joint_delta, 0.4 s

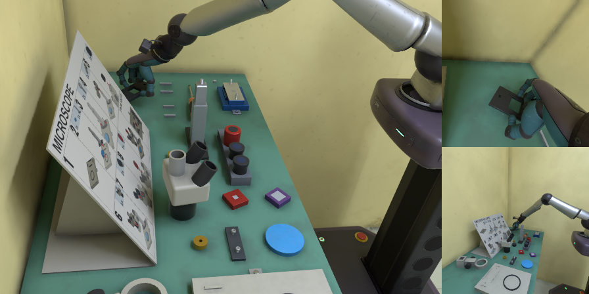R joints 8 65 -26 64 39 19 1, 734 -253 35, 12 12 -99, 74 -68 0, 28, tips 17 18 107, 16 77 108, 6 45 63, -10 43 56, -22 42 51. Torso joints 648. Base. Camera 727 803 637, -19 -79 -59, -98 16 10

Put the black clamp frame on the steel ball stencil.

R744333793715485432140485t501513496i502486496m500500500r500500500l500500500 B500500500
